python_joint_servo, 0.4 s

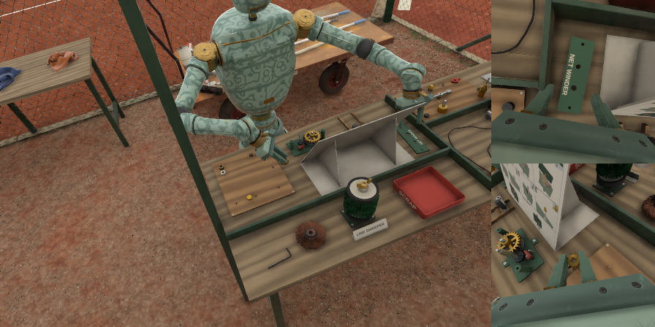R joints 72 47 -72 100 -117 58 -24, 566 -131 93, 38 56 -74, 83 -55 0, 21. L joints 65 46 -45 62 -145 93 -33, 626 438 52, 30 -6 -95, -18 -98 0, 71. Torso joints 320. Base. Camera 1354 -483 1025, -66 16 -73, 39 91 -15
right.servo_j([1.252, 0.822, -1.254, 1.749, -2.048, 1.008, -0.416])
right.gripper.move(0.021)
left.servo_j([1.134, 0.810, -0.788, 1.089, -2.528, 1.628, -0.572])
left.gripper.move(0.071)
torso.move(0.320)
base.move(0.000, 0.000, 0.000)

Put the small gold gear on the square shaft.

right.servo_j([1.305, 0.759, -1.271, 1.712, -1.838, 1.108, -0.783])
right.gripper.move(0.011)
